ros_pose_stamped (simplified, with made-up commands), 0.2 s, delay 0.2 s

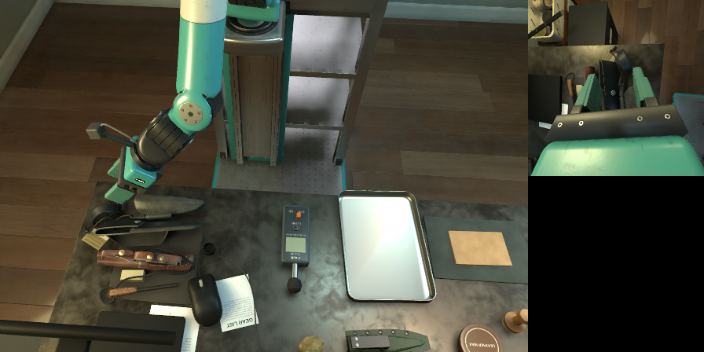R 692 -335 138, 20 -68 -71, -98 -20 -9, 50. Camera 1139 -16 855, -56 -3 -83, -6 100 1
pose: {position: {x: 0.6924, y: -0.3352, z: 0.1378}, orientation: {x: 0.704, y: -0.599, z: 0.320, w: 0.208}}
gripper: {position: 0.0500}

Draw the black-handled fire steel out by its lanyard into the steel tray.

pose: {position: {x: 0.6947, y: -0.3377, z: 0.1202}, orientation: {x: 0.721, y: -0.565, z: 0.327, w: 0.231}}
